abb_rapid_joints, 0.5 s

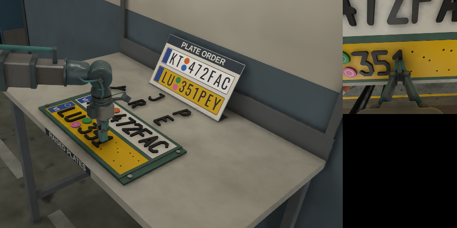R joints 33 87 60 60 0 -86 -33, 532 -319 23, 0 -1 -100, 0 -100 1, 0. Torso joints 663. Camera -6 -1157 710, 61 60 -51, 73 -68 7
MoveAbsJ [33.3,86.6,59.7,59.5,-0.4,-86.3,-33.4], vmax, fine, tool0;
g_MoveTo 0.0;
Set_torso [663.4];

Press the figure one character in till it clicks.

MoveAbsJ [31.4,89.3,78.8,78.7,-0.2,-89.4,-30.5], vmax, fine, tool0;
g_MoveTo 40.0;
Set_torso [662.4];
